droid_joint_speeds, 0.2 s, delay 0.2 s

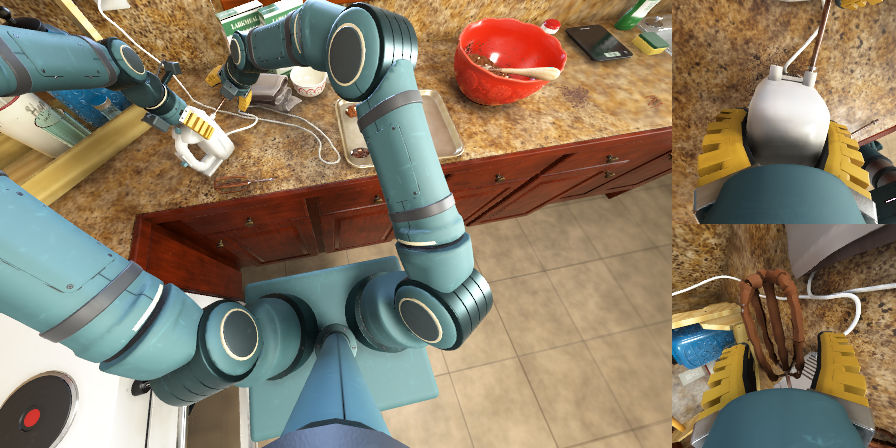R joints -21 60 6 68 1 22 46, 708 178 126, 42 56 -71, -32 -64 -70, 63. L joints 12 28 5 96 -17 43 -34, 597 271 122, 21 -15 -97, -57 -82 0, 66. Torso joints 113. Camera 67 -11 575, 38 -7 -92, -19 -98 0

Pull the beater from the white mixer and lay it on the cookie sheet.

[0.00, 0.01, 0.00, -0.01, 0.00, 0.01, 0.00, 0.73, 0.00, 0.00, 0.00, 0.00, 0.00, 0.00, 0.00, 0.36, 0.000]
